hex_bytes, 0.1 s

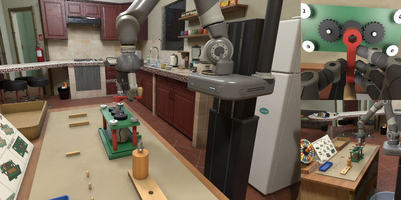R -89 195 788, 0 100 0, -39 0 92, 12, tips 0 -18 176, 30 16 178, 0 16 178, -30 16 178. Base. Camera 412, 0 26 96, 100 0 0

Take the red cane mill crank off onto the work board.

8977BA800800800800FFF800800800800800800800800800800800800800800800
